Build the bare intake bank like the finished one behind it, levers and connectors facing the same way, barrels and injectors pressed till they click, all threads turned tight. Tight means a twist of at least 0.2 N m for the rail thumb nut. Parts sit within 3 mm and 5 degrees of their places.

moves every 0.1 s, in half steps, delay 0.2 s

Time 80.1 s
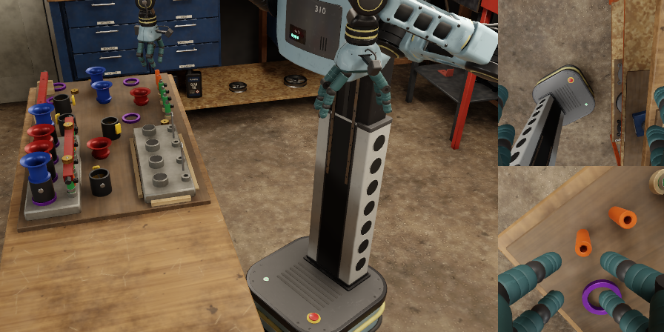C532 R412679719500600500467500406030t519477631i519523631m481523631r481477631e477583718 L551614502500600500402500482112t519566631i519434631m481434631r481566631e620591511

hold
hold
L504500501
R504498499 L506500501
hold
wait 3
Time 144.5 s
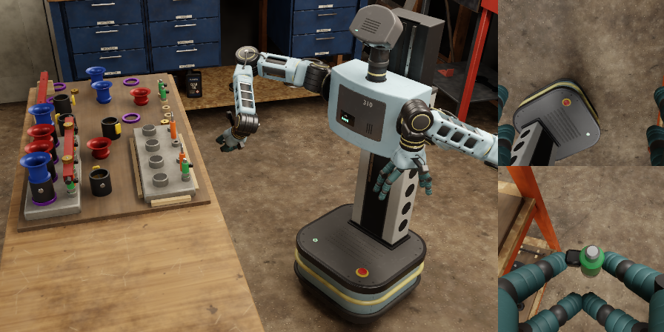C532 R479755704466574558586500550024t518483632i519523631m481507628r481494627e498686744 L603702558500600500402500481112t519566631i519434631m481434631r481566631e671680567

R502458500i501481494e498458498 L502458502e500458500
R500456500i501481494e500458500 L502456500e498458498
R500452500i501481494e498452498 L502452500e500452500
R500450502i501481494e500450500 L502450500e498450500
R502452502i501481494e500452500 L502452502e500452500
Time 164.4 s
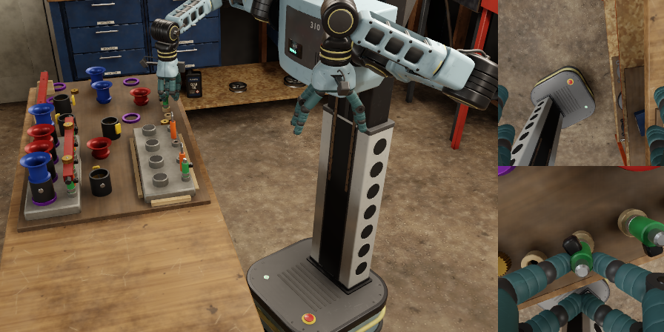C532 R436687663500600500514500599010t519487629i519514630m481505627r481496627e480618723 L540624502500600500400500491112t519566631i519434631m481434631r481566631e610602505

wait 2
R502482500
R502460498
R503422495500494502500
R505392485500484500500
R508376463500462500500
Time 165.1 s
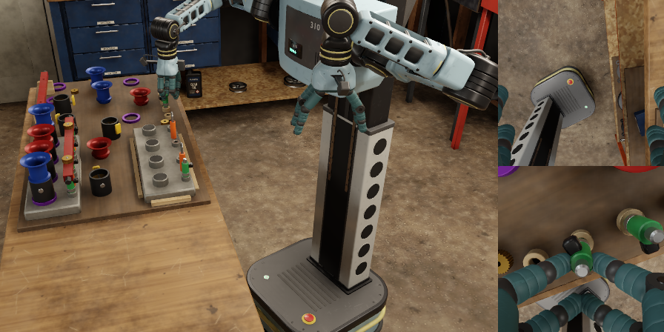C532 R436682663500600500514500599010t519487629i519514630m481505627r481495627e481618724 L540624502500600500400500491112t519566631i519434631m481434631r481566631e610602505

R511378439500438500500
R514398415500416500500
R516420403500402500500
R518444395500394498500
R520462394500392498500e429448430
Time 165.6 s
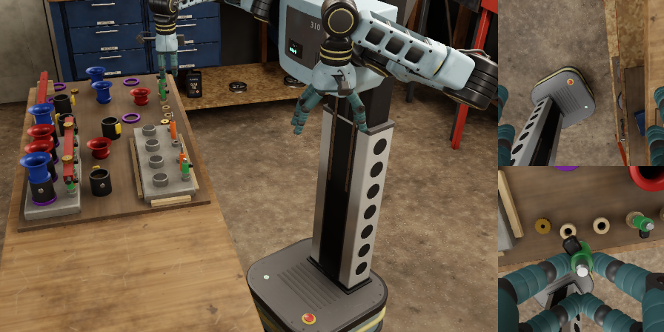C532 R438659650499600500470500595010t519487629i519514630m481505627r481495627e472612718 L540624502500600500400500491112t519566631i519434631m481434631r481566631e610602505

R520476394500390498500
R518486393498390500500
R518494393498390500500
R519502392498390500500
R519508392498390500500e453466400
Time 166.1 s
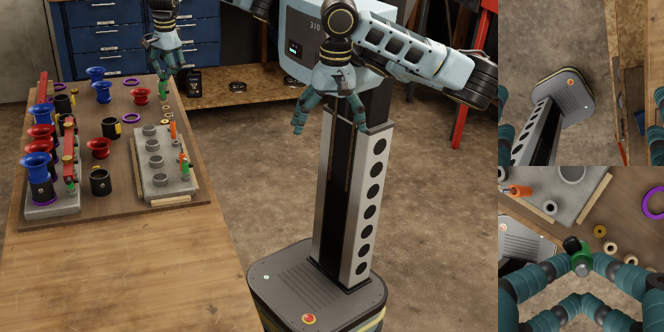C532 R441654630500600501415499552010t519487629i519514630m481505627r481495627e458602702 L540624502500600500400500491112t519566631i519434631m481434631r481566631e610602505

R519512392498390500500e460472400
R519518392498390500500e465482395
R519522392498390500500e471490396
R519528392498390500500e476500391
R518532393498390500500e482506390
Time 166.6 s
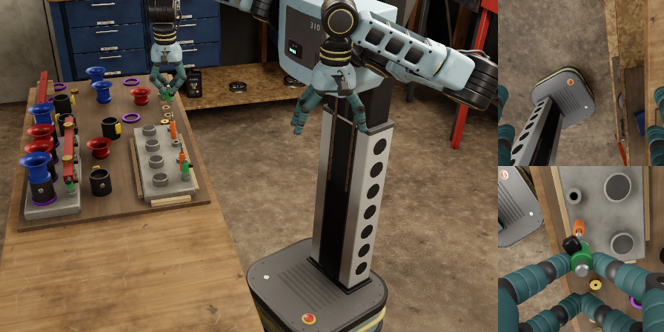C532 R444656607500600501403500475010t519487629i519514630m481505627r481495627e449597680 L540624502500600500400500491112t519566631i519434631m481434631r481566631e610602505

R518540393498392500500e488514391
R517544397496394499500e495518397
R517550408496406499500
R514550423498420500500
R509546447498444502500
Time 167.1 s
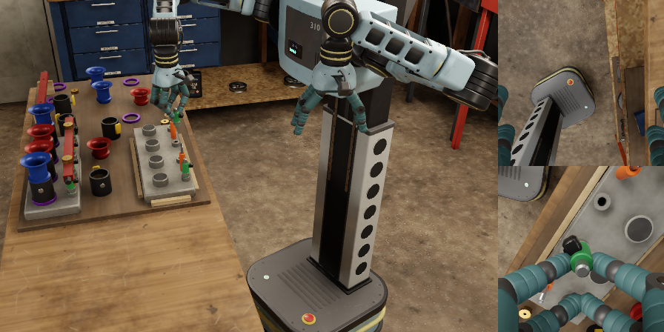C532 R448664584500600501449501414010t519487629i519514630m481505627r481495627e447599658 L540624502500600500400500491112t519566631i519434631m481434631r481566631e610602505

R506538471498466502500
R502524488
hold
R500502502498498500500
Rt500527484m500466471
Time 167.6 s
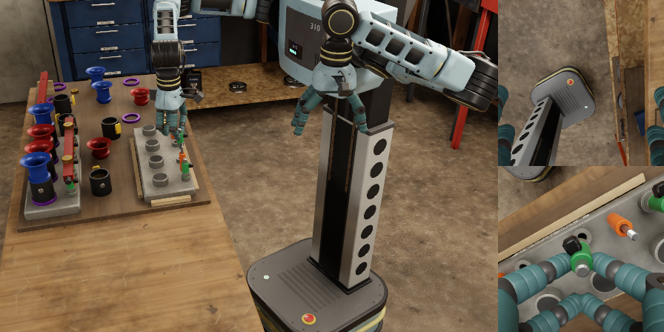C532 R449672575500600501479501402010t519487629i519514630m481505627r481495627e447603650 L541624502500600500400500491112t519566631i519434631m481434631r481566631e610602505

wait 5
R499498504
hold
hold
R501508506496506501500
R501520506491512502500
R501528506
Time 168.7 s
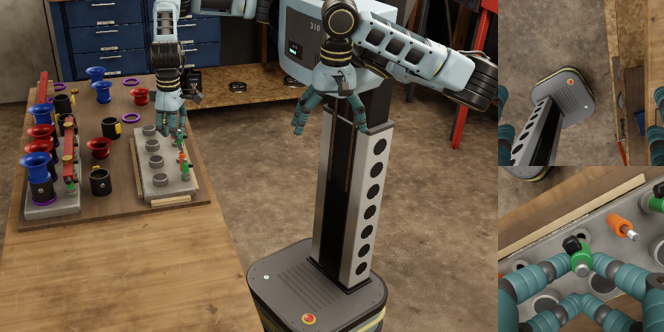C532 R449672575500600500478500402010t519487629i519514630m481505627r481495627e447603651 L541624502500600500400500491112t519566631i519434631m481434631r481566631e610602505

R501530506
R501528504498502502500
R501524504i500456464
R502520502
R502516502
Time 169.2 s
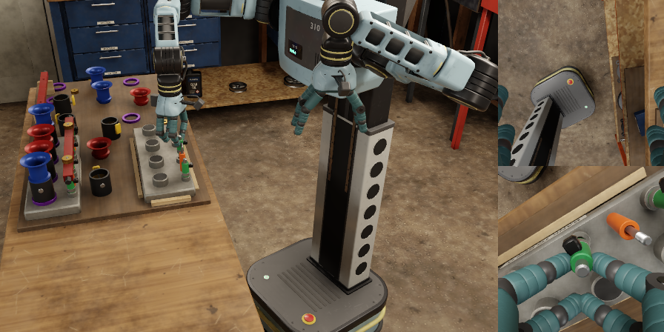C532 R449678576499600496474496404010t519487629i519514630m481505627r481495627e446606652 L541624502500600500400500491112t519566631i519434631m481434631r481566631e610602505

R500514502
R500514502
R502514502
R502518502
R502524502
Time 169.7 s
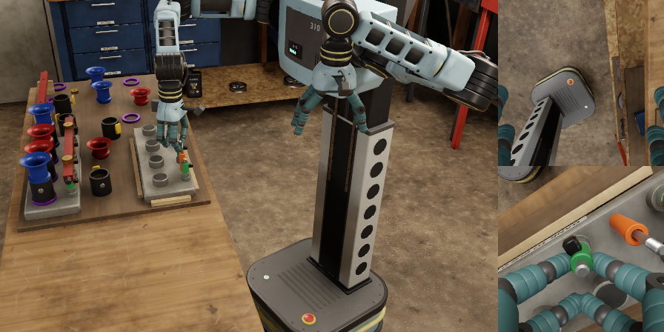C532 R449681576499600496474496404010t519487629i519514630m481505627r481495627e446607652 L541624502500600500400500491112t519566631i519434631m481434631r481566631e610602505

R500526502
R499526504t500529482i500457466m500465470
R499524504t500530482i500456465m500464469r500535469
R499518504t500531480i500455462m500463466r500536466
R501508504
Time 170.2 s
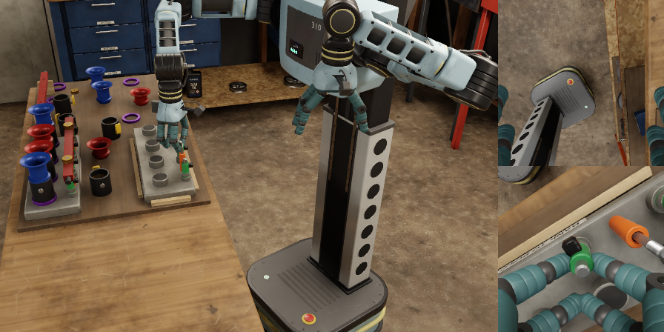C532 R449681576499600495474495404010t519487628i519514629m481505627r481495627e446608652 L541624502499600500400500491112t519566631i519434631m481434631r481566631e609602505

R502502502
R502496502
R502496502
hold
hold
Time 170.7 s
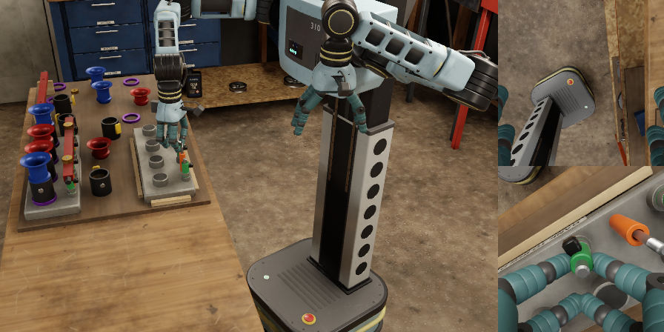C532 R449681576499600496474496404010t519487628i519514630m481505627r481496627e446607652 L540624502500600500400500491112t519566631i519434631m481434631r481566631e610602505

hold
hold
R504496503
hold
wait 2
R504498503t500524487i500463474m500470477r500530477
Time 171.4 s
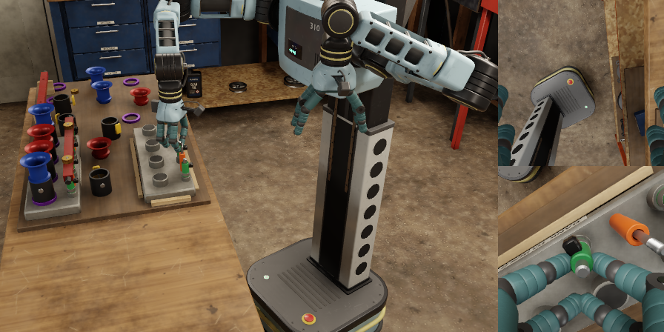C532 R449681576498600496474496404010t519487628i519514630m481505627r481495627e446607652 L540624502500600500400500491112t519566631i519434631m481434631r481566631e610602505

R504500503t500509497i500485494m500489494r500511494
Rt500499500i500501500m500501500r500499500
R504498503t500497500i500503500m500503500r500497500
Rt500496500i500504500m500504500r500496500
R502494500
R500482502504500499500
R500466502509500498500i500501500m500507501r500493501
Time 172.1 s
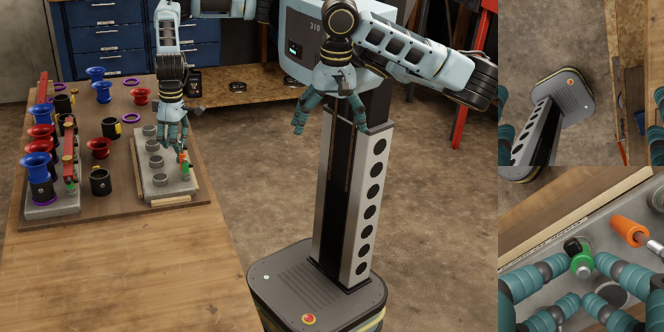C532 R449681576498600496474496404019t519483629i519518630m481509628r481491627e446607652 L541624502500600500400500491112t519566631i519434631m481434631r481566631e610602505

R500446502t500498501i500502500m500509502r500491502
R499434506504502499500t500493502i500506501m500514503r500486503
R486434526502510498500t500481502i500517501m500523503r500477503
R471442551500520500500i500516501e498468551
R452460582500534500500i500513500
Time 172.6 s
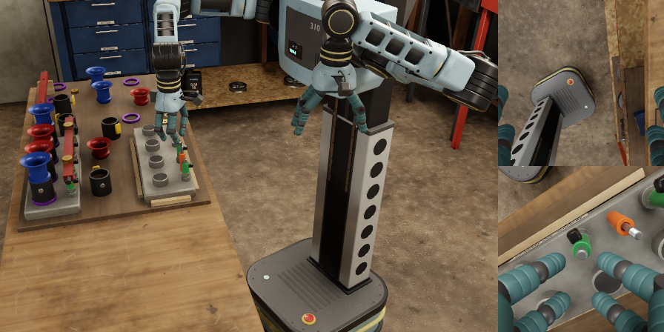C532 R448669577500600500471500404040t519471631i519528631m481526631r481474631e447603652 L541624502500600500400500491112t519566631i519434631m481434631r481566631e610602505

R439474608500544500500m500507500r500493500
R429488622500550498500
R426496628500550498500
R426506628500552500500
R426512628502552500500
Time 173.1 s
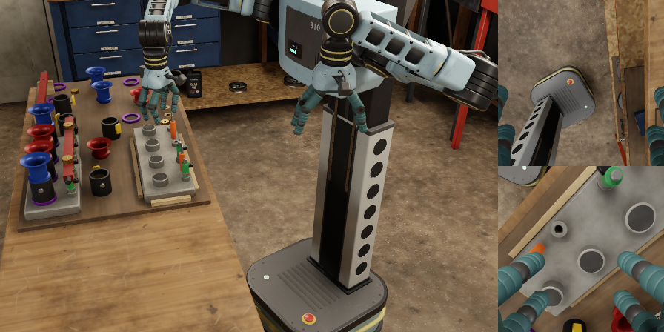C532 R436665597500600499445499416057t519464631i519537631m481536631r481464631e447601673 L540624502500600500400500491112t519566631i519434631m481434631r481566631e610602505

R426518628502552500500
R426522628502552500500e528518581
R427530626502552500500e529518574
R427536624502550500500e528518561
R430546620502548500500e526518550
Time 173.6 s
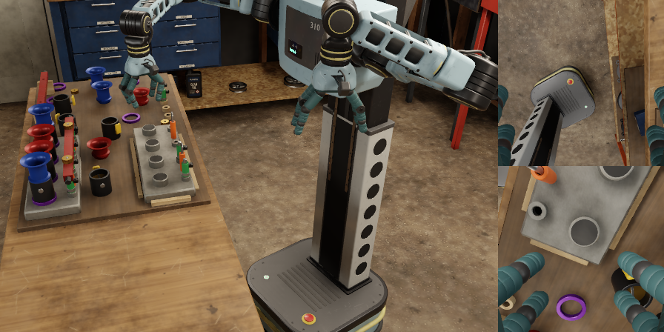C532 R418669626500600499416500446058t519463631i519537631m481537631r481464631e452605693 L540624502500600500400500491112t519566631i519434631m481434631r481566631e610602505

R433552613502546500500
R446558593502538502500
R460560571502530502500
R476552544502518502500
R487538524
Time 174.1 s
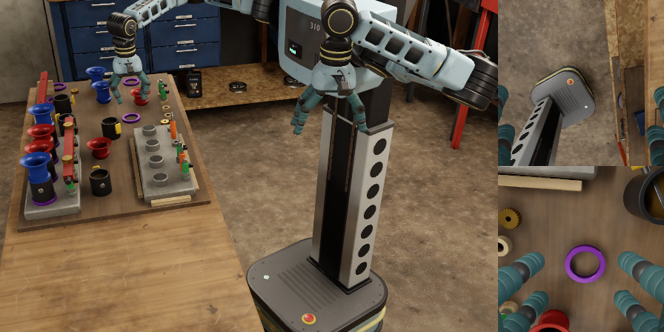C532 R406681646500600500404500472058t519463631i519537631m481537631r481464631e457609701 L540624502500600500400500491112t519566631i519434631m481434631r481566631e610602505

R496522509
R501510504500502500500
hold
R502500500
hold
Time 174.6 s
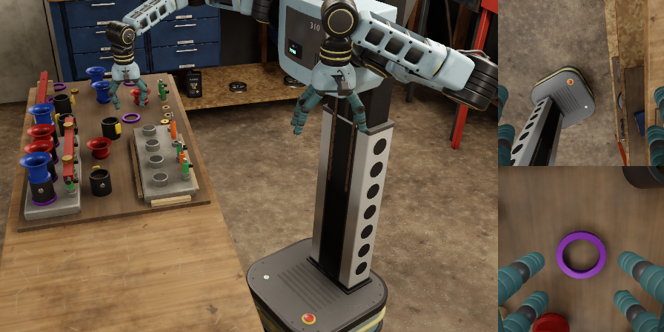C532 R405685648500600500403500475058t519463631i519537631m481537631r481464631e457610702 L540624502500600500400500491112t519566631i519434631m481434631r481566631e610602505

hold
R502516500
R502534498
R502552498
R502560500
R502550500
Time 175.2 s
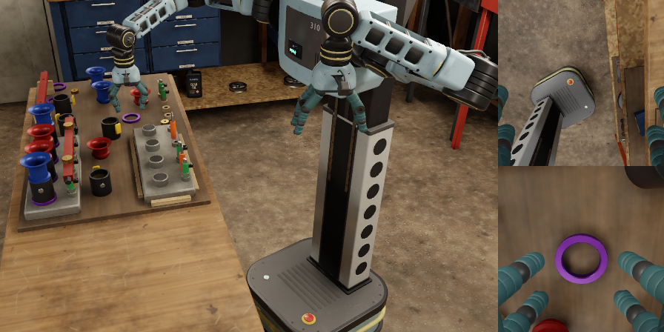C532 R405690648500600500403500475058t519463631i519537631m481537631r481464631e456611700 L540624502500600500400500491112t519566631i519434631m481434631r481566631e610602505

R502534502t500505500i500495500m500495500r500505500
R502518500
R502508500t500505500i500495500m500495500r500505500
R502504500t500505500i500495500m500495500r500505500
Ri500495500m500495500r500504500
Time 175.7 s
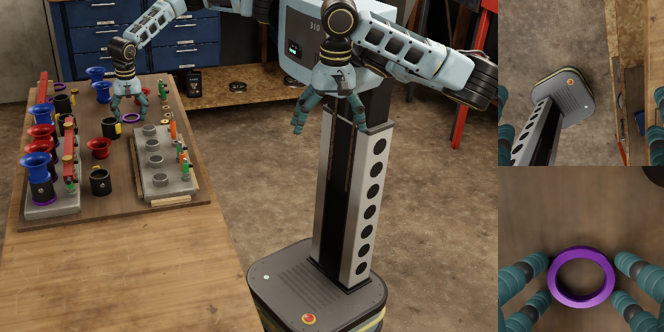C532 R405697648500600500403500475049t519468631i519533631m481533631r481468631e455613698 L540624502500600500400500491112t519566631i519434631m481434631r481566631e610602505

Rt500501500i500499500m500499500r500501500
R502500500t500505499i500492499m500492499r500507499
R504488499t500510498i500486497m500485497r500514497
R508474491t500512498i500482496m500481496r500518496
R521452470t500510498m500484496
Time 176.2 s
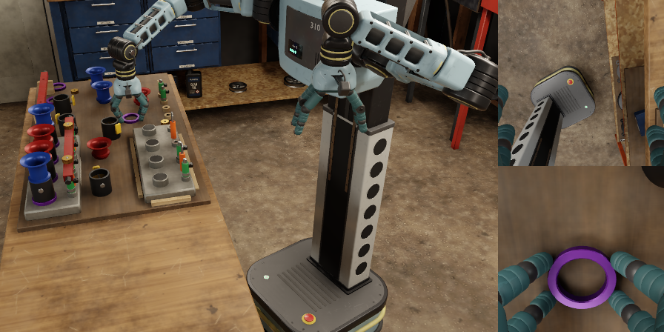C532 R405697648500600500403500475041t519472631i519529631m481530631r481472631e455613698 L540624502500600500400500491112t519566631i519434631m481434631r481566631e610602505

R536438444t500508498i500487497m500487497r500513497
R554436417500498500500t500505499i500490498m500490498r500510498
R562442401t500504499i500493498m500493498r500507498e483474466
R567454394t500503500i500494499m500494499r500506499
R567462394t500503500i500495499m500495499r500505499
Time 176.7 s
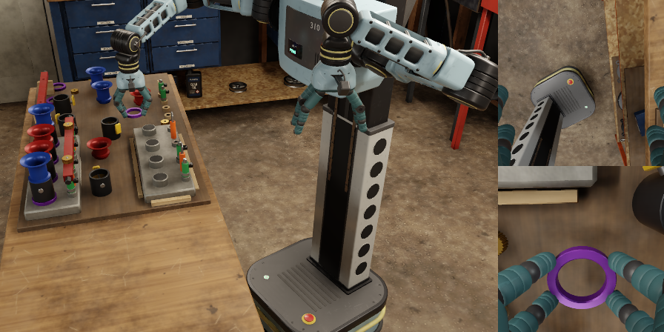C532 R414685633500600500403500474041t519473631i519529631m481529631r481472631e454610697 L540624502500600500400500491112t519566631i519434631m481434631r481566631e610602505

R561472403i500493499m500493499r500508499
R552480419t500504499i500492499m500492499r500508498
R539488443i500493499m500493499
R526492463
R514496481
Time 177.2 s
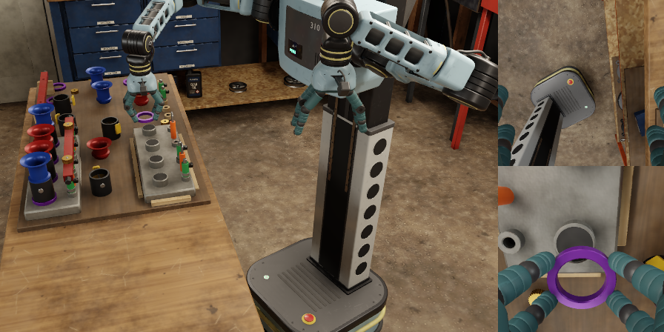C532 R425680615500600501403500474041t519472631i519529631m481529631r481472631e449606686 L540624502500600500400500491112t519566631i519434631m481434631r481566631e610602505

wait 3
R502498502
hold
R502504502
R500514502
R500524502
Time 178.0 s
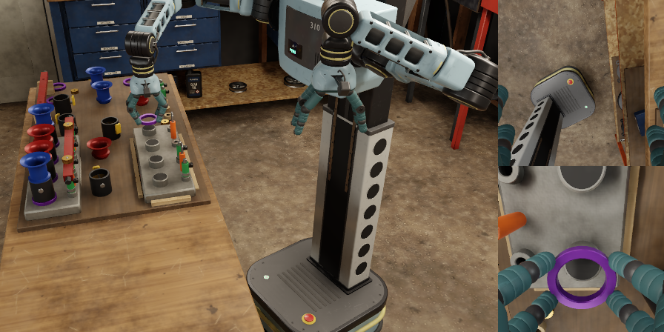C532 R426679613500600500403500474041t519472631i519529631m481529631r481472631e449606684 L540624502500600500400500491112t519566631i519434631m481434631r481566631e610602505

R500528502
R502528502
R502526500
R502524500
R502524502
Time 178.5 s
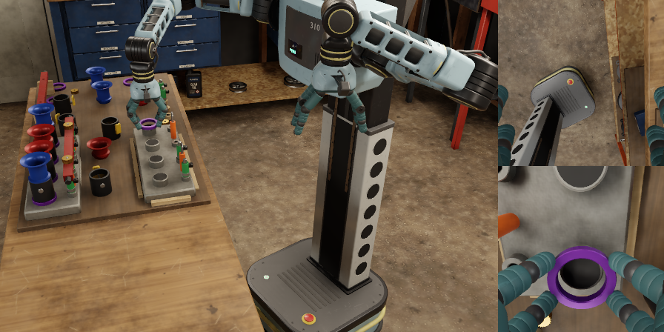C532 R426685613500600500403500474041t519472631i519529631m481529631r481472631e448608683 L540624502500600500400500491112t519566631i519434631m481434631r481566631e610602505

R502522502
R502520502
R502514502
hold
hold
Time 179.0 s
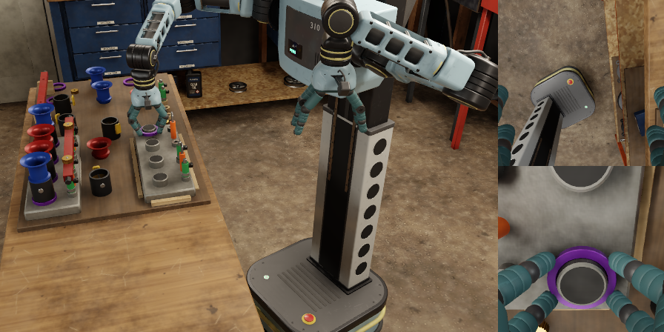C532 R426690613500600500403500474041t519472631i519529631m481529631r481472631e448610682 L540624502500600500400500491112t519566631i519434631m481434631r481566631e610602505

hold
Rt500502499i500496499m500496499r500504499
Rt500499500i500500501m500499500r500499500
Rt500498500i500502500m500502500r500498500
R500498502t500496500i500505500m500505500r500496500
R502486502t500493500i500508500m500507500r500493500
R501468504i500508500m500508500
R502452519500508500500i500504500m500504500r500496500
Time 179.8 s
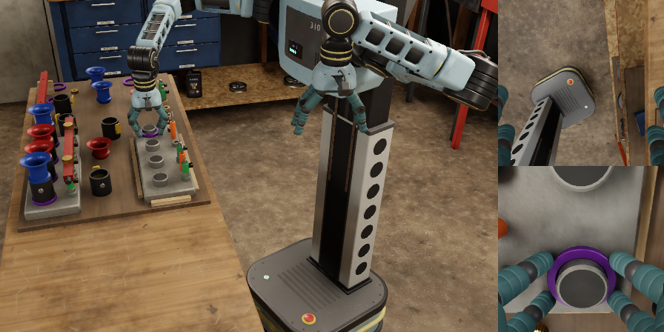C532 R426690613500600500403500474046t519469631i519532631m481532631r481469631e448610683 L540624502500600500400500491112t519566631i519434631m481434631r481566631e610602505

R503444544500516500500t499506500i500493500m500493500r500507500
R503450582500532500500t499512500i500488500m500488500r500512500
R502458617500544500500i500488500m500488500
R503472642500554500500t500502500i500497500m500497500r500503500
R505480652500560500500t500505499i500491498m500491498r500509498
